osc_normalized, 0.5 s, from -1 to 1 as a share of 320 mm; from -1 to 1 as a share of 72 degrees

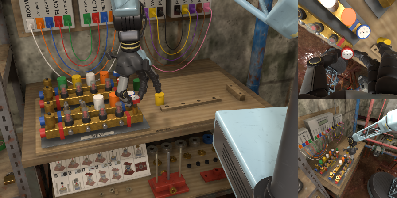R 618 369 120, 4 -3 -100, 74 -67 6, 32, tips 0 -29 175, 30 95 176, 0 26 177, -30 94 176. Camera -328 396 630, 88 -7 -48, -9 -100 -2

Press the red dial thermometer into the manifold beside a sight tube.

[0.001, -0.002, -0.035, 0.000, 0.000, 0.000, 0.77, 0.000, 0.000, 0.000, 0.000, 0.000, 0.000, 0.000, 0.000, 0.000, 0.000, 0.000, 0.000]
